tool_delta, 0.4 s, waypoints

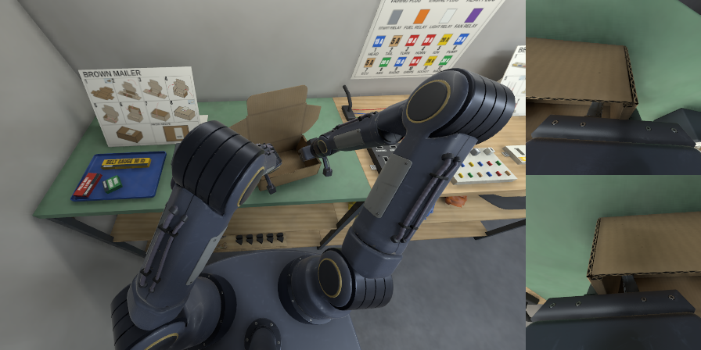R 179 625 517, -14 87 47, -94 3 -35, 28. L -30 629 442, -19 88 43, -94 -3 -33, 31. Base. Head -9 56. Camera 652, 0 83 56, 100 0 0

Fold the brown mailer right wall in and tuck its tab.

R506485509511501496496 L503503505500498501500 B500500500 E499500
